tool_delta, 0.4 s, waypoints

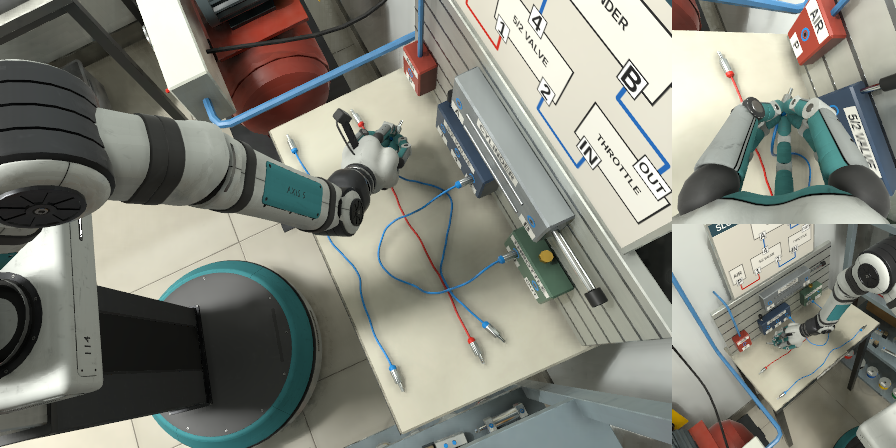R -25 794 392, 32 60 73, 79 25 -56, 7, tips 0 -12 147, 12 -4 147, 7 9 147, -6 9 146, -11 -4 146. Camera 884, -15 95 28, 99 16 0

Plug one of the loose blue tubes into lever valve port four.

R500527481471520523493t500501499i499500499m499499500r501493497l505506496
